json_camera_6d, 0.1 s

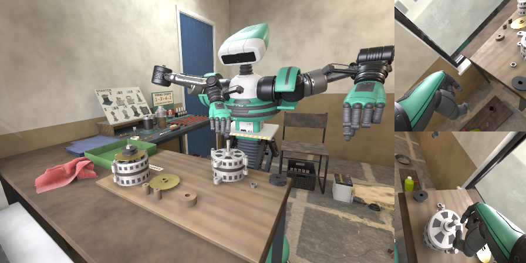R 105 22 716, 6 96 26, 7 26 -96, 8, tips 18 30 106, 18 64 108, 6 43 74, -10 40 66, -21 39 60. L 404 6 495, 5 97 25, 72 -21 66, 19, tips 15 -23 124, 15 -71 125, 6 -44 74, -10 -40 66, -21 -39 60. Base. Camera 371, -5 -97 -25
{"right": {"position": [0.105, 0.022, 0.716], "rotation": [0.996, -0.077, 0.054, 0.072, 0.259, -0.963], "gripper": 0.008, "thumb": [0.018, 0.030, 0.106], "index": [0.018, 0.064, 0.108], "middle": [0.006, 0.043, 0.074], "ring": [-0.010, 0.040, 0.066], "little": [-0.021, 0.039, 0.060]}, "left": {"position": [0.404, 0.006, 0.495], "rotation": [-0.687, -0.146, 0.711, 0.724, -0.209, 0.657], "gripper": 0.019, "thumb": [0.015, -0.023, 0.124], "index": [0.015, -0.071, 0.125], "middle": [0.006, -0.044, 0.074], "ring": [-0.010, -0.040, 0.066], "little": [-0.021, -0.039, 0.060]}, "base": [0.000, 0.000, 0.000]}

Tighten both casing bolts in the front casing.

{"right": {"position": [0.112, 0.023, 0.710], "rotation": [0.968, -0.127, 0.218, 0.244, 0.240, -0.940], "gripper": 0.008, "thumb": [0.018, 0.031, 0.106], "index": [0.017, 0.063, 0.107], "middle": [0.006, 0.044, 0.074], "ring": [-0.010, 0.040, 0.066], "little": [-0.021, 0.039, 0.060]}, "left": {"position": [0.404, 0.006, 0.495], "rotation": [-0.687, -0.146, 0.712, 0.725, -0.209, 0.657], "gripper": 0.019, "thumb": [0.015, -0.023, 0.124], "index": [0.015, -0.071, 0.125], "middle": [0.006, -0.044, 0.074], "ring": [-0.010, -0.040, 0.065], "little": [-0.021, -0.039, 0.060]}, "base": [0.000, 0.000, 0.000]}
